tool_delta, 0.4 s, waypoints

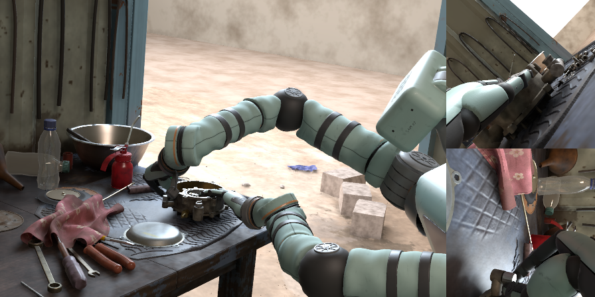R -76 498 1502, 31 79 53, -86 0 51, 0, tips 15 31 103, 14 46 105, 5 38 53. L 39 536 1470, -41 78 47, 52 62 -59, 20, tips 58 -74 73, 26 -103 95, 5 -110 102. Camera 545, 2 25 97, 100 -9 0

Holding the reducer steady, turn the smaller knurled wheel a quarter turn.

R504501499500500499501t501497500i500503500m500500500 L499507510495499501485i498534509m500501501
